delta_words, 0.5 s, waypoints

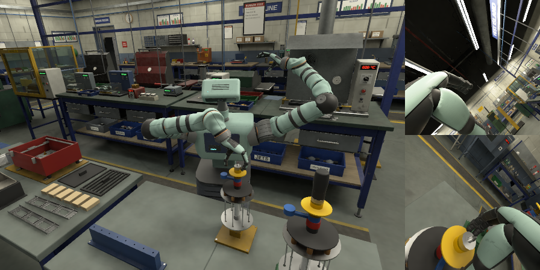R 113 457 768, 0 100 1, 84 0 -55, 54, tips 4 -2 103, 20 64 105, 6 65 106. L 333 151 1342, -69 50 52, 38 87 -33, 81, tips 13 10 103, 18 -89 104, 3 -90 105. Base. Camera 812, -2 39 92, 100 4 0

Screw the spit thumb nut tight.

R right 4 tipaway 0 close 15t509515502i501499500m500501500 L right 4 tipaway 0t500500500i500500500 B500499501
